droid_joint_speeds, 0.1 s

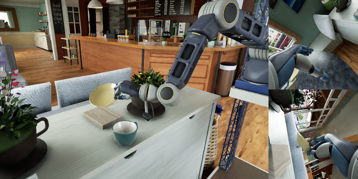R joints 20 65 7 85 58 -73 -56, 787 -476 146, 0 -80 -60, 56 -50 66, 0, tips 12 33 104, 24 43 104, 4 44 105, -9 50 101. L joints -16 -6 -9 126 -13 24 18, 599 87 380, 0 0 -100, -100 0 0, 81, tips 13 10 103, 18 -89 104, 3 -89 105, -11 -90 102. Torso joints 612. Camera 1159 29 408, -63 -69 -35, -74 67 2

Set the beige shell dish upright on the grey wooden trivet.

[0.19, 0.16, 0.09, -0.18, -0.03, 0.12, 0.58, 1.00, 0.000, 0.000, 0.000, 0.000, 0.000, 0.000, 0.000, 0.000, 0.000, 0.000, 0.000, 0.000, 0.00, 0.00, 0.00, 0.00, 0.00, 0.00, 0.00, 0.00, 0.000, 0.000, 0.000, 0.000, 0.000, 0.000, 0.000, 0.000, 0.000, 0.000, 0.000, 0.000, 0.000]
